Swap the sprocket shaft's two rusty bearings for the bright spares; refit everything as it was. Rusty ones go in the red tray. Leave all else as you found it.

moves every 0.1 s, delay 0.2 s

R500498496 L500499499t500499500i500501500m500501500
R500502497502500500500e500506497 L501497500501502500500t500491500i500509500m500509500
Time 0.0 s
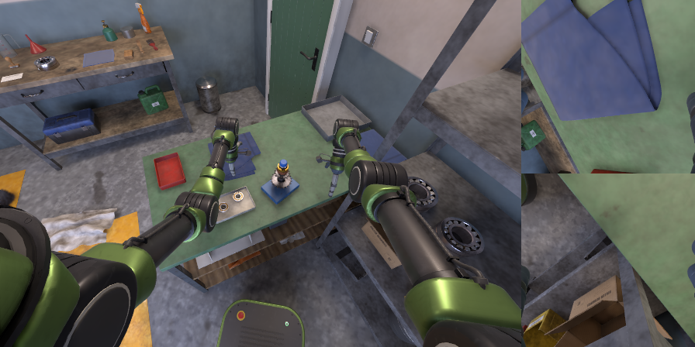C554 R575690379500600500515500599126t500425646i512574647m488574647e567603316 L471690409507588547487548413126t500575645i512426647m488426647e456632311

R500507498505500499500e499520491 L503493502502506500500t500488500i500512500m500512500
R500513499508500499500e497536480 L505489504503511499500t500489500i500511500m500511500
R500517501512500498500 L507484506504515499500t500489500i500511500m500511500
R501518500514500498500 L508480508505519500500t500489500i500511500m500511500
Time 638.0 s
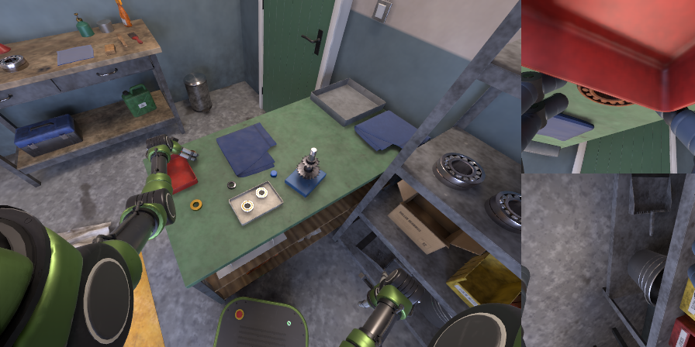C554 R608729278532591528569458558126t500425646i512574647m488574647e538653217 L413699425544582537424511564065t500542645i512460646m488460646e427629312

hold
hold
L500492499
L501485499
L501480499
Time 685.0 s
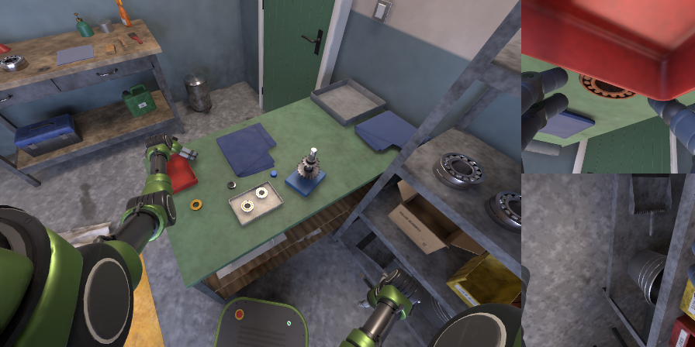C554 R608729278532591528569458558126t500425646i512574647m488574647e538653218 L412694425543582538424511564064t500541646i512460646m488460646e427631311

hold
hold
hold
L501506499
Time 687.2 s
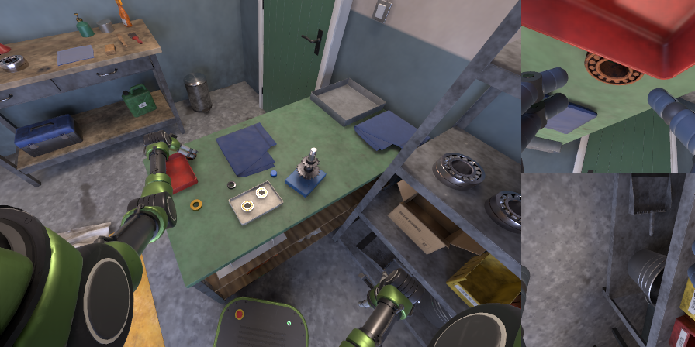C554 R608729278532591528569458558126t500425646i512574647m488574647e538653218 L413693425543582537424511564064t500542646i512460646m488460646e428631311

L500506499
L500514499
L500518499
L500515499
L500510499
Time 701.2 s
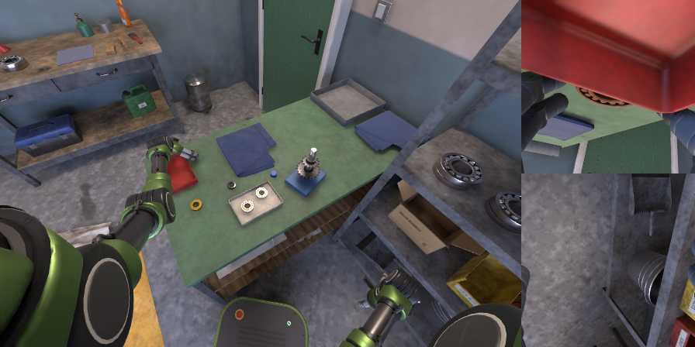C554 R608729278532591528569458558126t500425646i512574647m488574647e538653218 L413699425544582538424511564064t500542646i512460646m488460646e427629313

L500493499
L500486499
L500481499
L500481499
L501486498
hold
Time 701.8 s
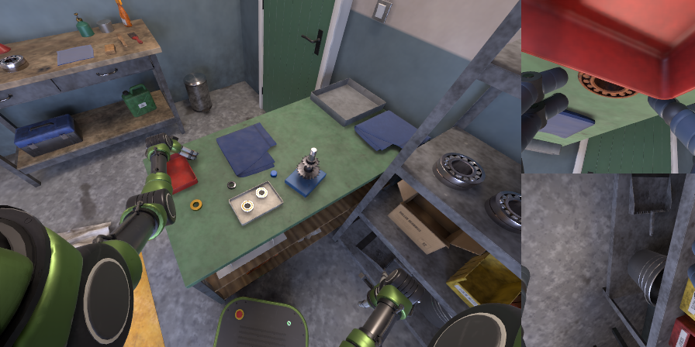C554 R608729278532591528569458558126t500425646i512574647m488574647e538653217 L413694425544582538424511564065t500542646i512460646m488460646e427630312

hold
hold
hold
L500506499
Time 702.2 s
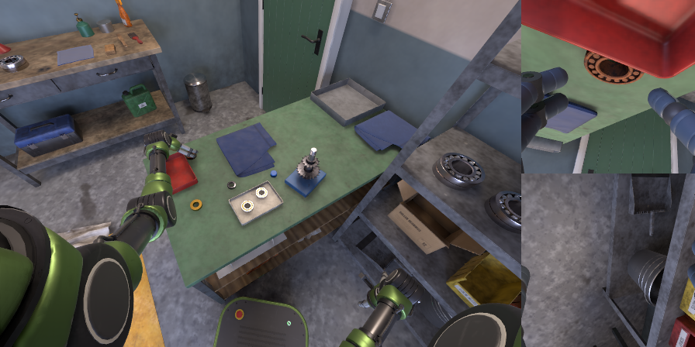C554 R608729278532591528569458558126t500425646i512574647m488574647e538653218 L413693425544582537424511564065t500542646i512460646m488460646e427631311

L499513498
L499517498
L499516498
L500510498500499501500
hold
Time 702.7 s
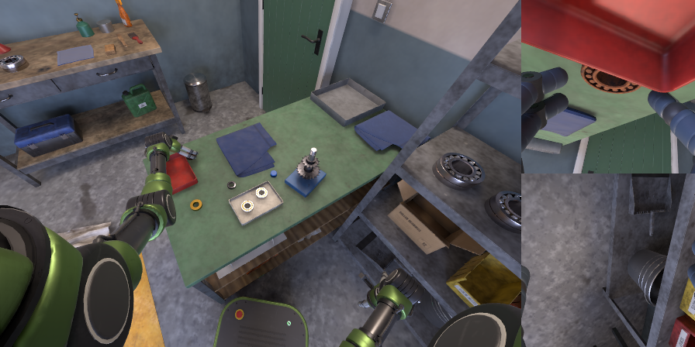C554 R608729278532591528569458558126t500425646i512574647m488574647e538653218 L412698425544582537424511564065t500542646i512460646m488460646e427630312

hold
hold
hold
L500493499
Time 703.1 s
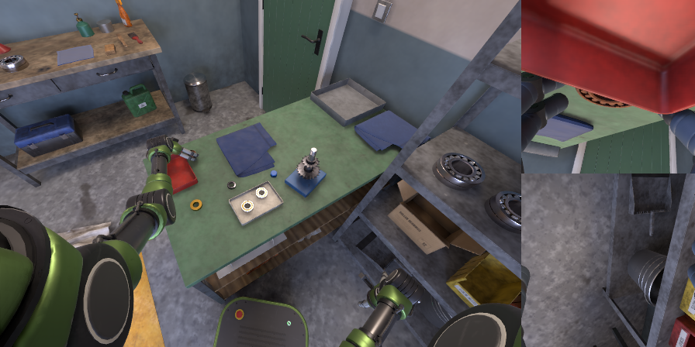C554 R608729278532591528569458558126t500425646i512574647m488574647e538653218 L412699425543582538424511564065t500542646i512460646m488460646e427630312

L500486499
L500481499
L501481499
L501486499
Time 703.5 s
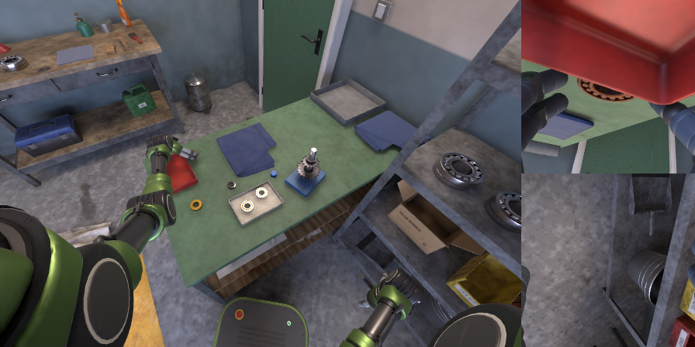C554 R608729278532591528569458558126t500425646i512574647m488574647e538653217 L412696425543582538424510564065t500542646i512460646m488460646e427630311

L501492499
hold
hold
hold
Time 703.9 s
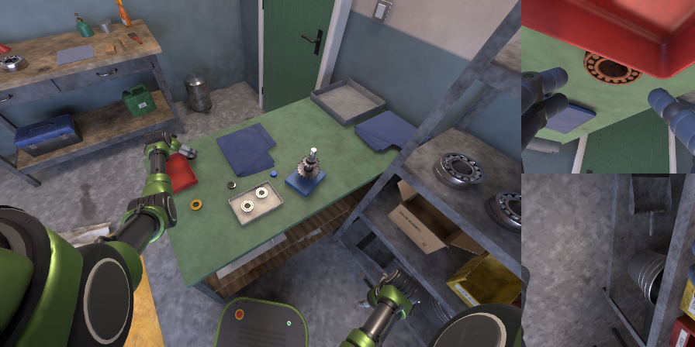C554 R608729278532591528569458558126t500425646i512574647m488574647e538653218 L412693425543582538424511564065t500542646i512460646m488460646e428631311

L500506499
L500514499
L500517499
L500515498
L501510498
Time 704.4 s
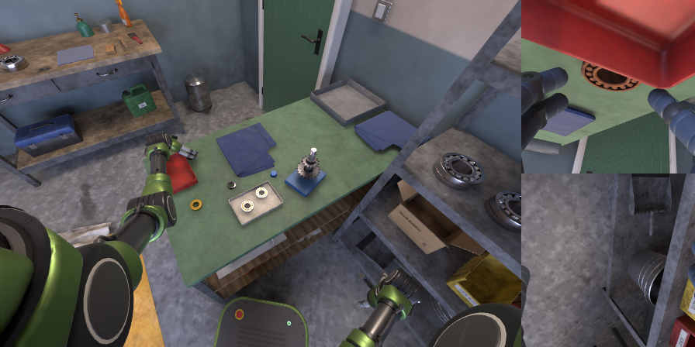C554 R608729278532591528569458558126t500425646i512574647m488574647e538653218 L412696425543582538424511564065t500542646i512460646m488460646e427630312

hold
hold
hold
hold
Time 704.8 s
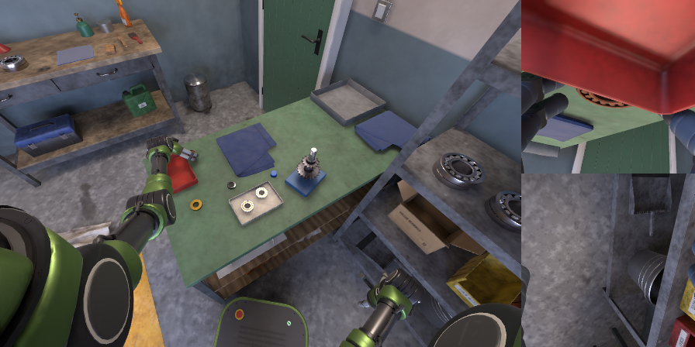C554 R608729278532591528569458558126t500425646i512574647m488574647e538653218 L412699425543582538424511564065t500542646i512460646m488460646e427630312

hold
Lt500499500
L501500499
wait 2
L501493499
L501487499500501499500
L500481500
L500481499
L500486499500500500500
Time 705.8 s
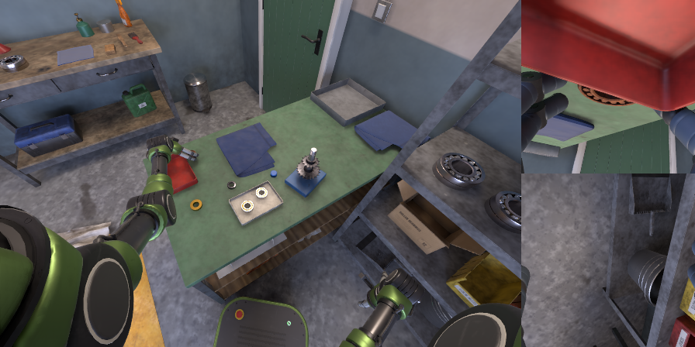C554 R608729278532591528569458558126t500425646i512574647m488574647e538653217 L413697425543582538424511564064t500541646i512460646m488460646e427630311

hold
hold
L501498499
hold
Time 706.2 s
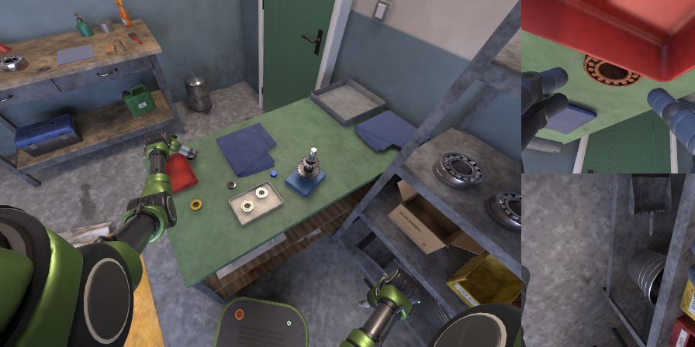C554 R608729278532591528569458558126t500425646i512574647m488574647e538653218 L412693425543582538424511564064t500541646i512460646m488460646e427631311

hold
L500506499
L500513499
L500517499
L500515499
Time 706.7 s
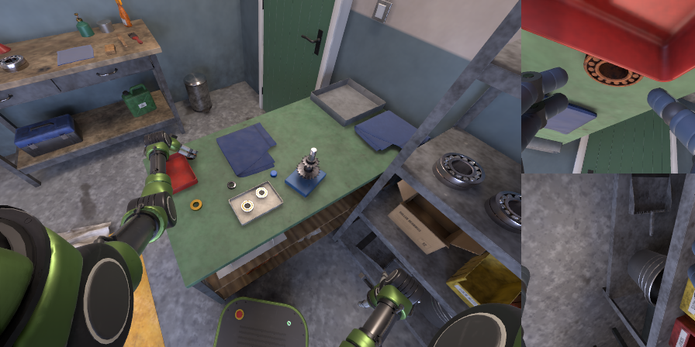C554 R608729278532591528569458558126t500425646i512574647m488574647e538653218 L413695425544582538424511564064t500541646i512460646m488460646e427631311

L500510499
hold
hold
Lt500501500
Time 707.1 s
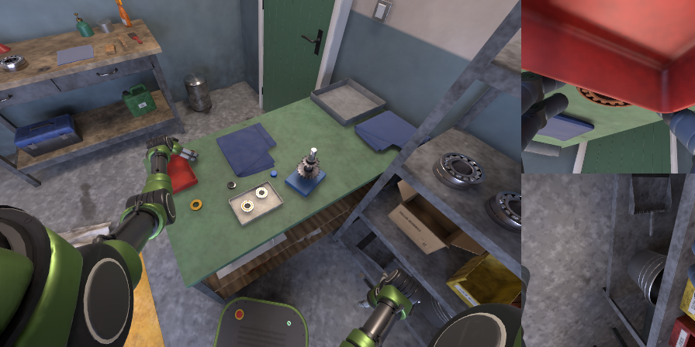C554 R608729278532591528569458558126t500425646i512574647m488574647e538653218 L412699425544582538424511564064t500541646i512460646m488460646e427629312

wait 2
L501493499
L501487499
L501481499
L501481498
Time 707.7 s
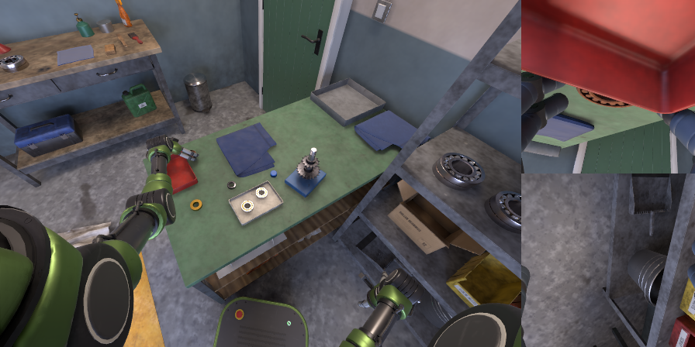C554 R608729278532591528569458558126t500425646i512574647m488574647e538653217 L412697425543582538424511564064t500542646i512460646m488460646e427630312

L501486498
hold
hold
hold
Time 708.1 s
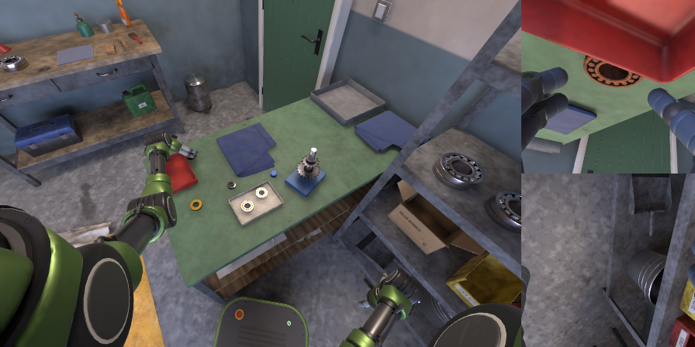C554 R608729278532591528569458558126t500425646i512574647m488574647e538653218 L413693425543582538424511564064t500542646i512460646m488460646e427631311

hold
hold
L500498499
hold
L500498500
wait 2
L500499499
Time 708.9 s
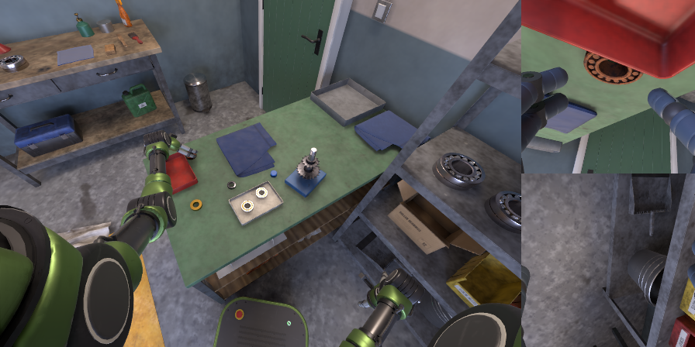C554 R608729278532591528569458558126t500425646i512574647m488574647e538653218 L412693425543582538424511564064t500542646i512460646m488460646e427631311

hold
L500500498
L500506498
L500513498
L500517498
L500515498
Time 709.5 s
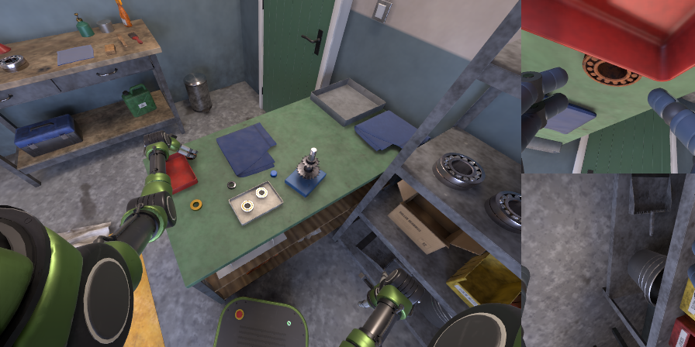C554 R608729278532591528569458558126t500425646i512574647m488574647e538653218 L412694425544582538424511564064t500542646i512460646m488460646e427631311

L500510498
hold
hold
hold
